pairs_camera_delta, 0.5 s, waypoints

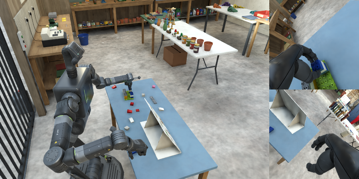R 14 351 1078, 3 83 56, 84 -32 44, 48, tips 14 15 124, 24 78 125, 6 78 125, -10 40 66, -22 39 60. L -51 -18 2170, 1 83 56, 19 55 -81, 25, tips 16 -25 124, 24 -65 125, 7 -65 125, -10 -43 56, -22 -41 51. Base. Camera 1260, -3 -83 -56

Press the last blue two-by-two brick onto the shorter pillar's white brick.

R: position x=+1 y=-2 z=+1 rotation rx=+0.0 ry=+0.0 rz=+0.0 grip=+1 thumb thumb_x=+0 thumb_y=+0 thumb_z=+0 index index_x=+0 index_y=-1 index_z=+0 middle middle_x=+0 middle_y=+0 middle_z=+0 ring ring_x=+0 ring_y=+0 ring_z=+0 little little_x=+0 little_y=+0 little_z=+0 | L: position x=+0 y=-7 z=-4 rotation rx=+0.1 ry=-0.2 rz=+0.0 grip=+7 thumb thumb_x=+0 thumb_y=+4 thumb_z=+0 index index_x=+0 index_y=-4 index_z=+1 middle middle_x=+0 middle_y=-4 middle_z=+0 ring ring_x=+0 ring_y=+0 ring_z=+0 little little_x=+0 little_y=+0 little_z=+0 | base forward=-1 left=+1 turn_left=+0.0
